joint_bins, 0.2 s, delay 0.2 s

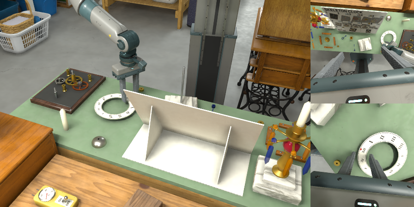R joints 36 60 -82 116 47 -69 17, 386 -338 33, 0 0 -100, 71 -71 0, 47. L joints 101 3 -78 94 -78 102 -87, 513 -98 534, 0 0 -100, 0 -100 0, 128. Torso joints 896. Base. Camera 1381 -70 788, -78 -12 -61, -17 99 1

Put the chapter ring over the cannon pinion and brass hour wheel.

127 127 128 127 127 129 128 93 128 128 128 128 128 128 128 255 128 128 128 128
